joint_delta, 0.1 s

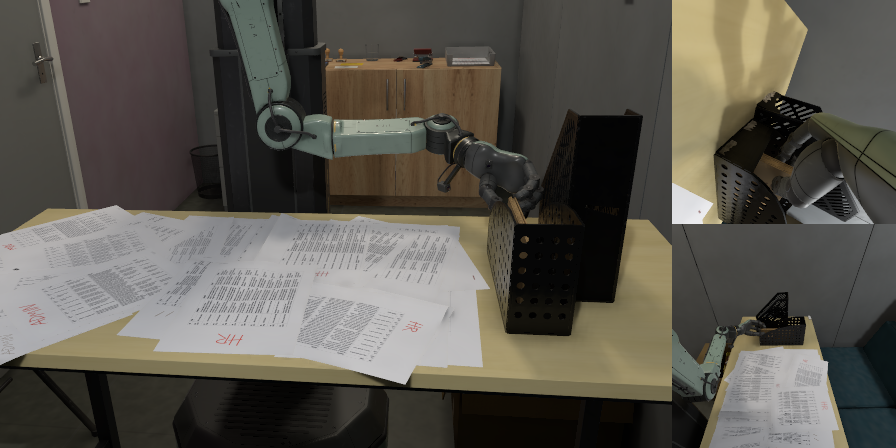R joints -94 4 88 -71 -56 -3, 260 531 96, 95 2 -30, -3 100 -4, 13, tips 19 38 148, 29 70 150, 4 71 150, -16 65 146. Torso joints 684. Camera 1379 356 515, -92 -13 -37, -13 99 -3

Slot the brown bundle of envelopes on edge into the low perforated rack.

R500500500500500500506t500497500i500503500m500503500r500503500
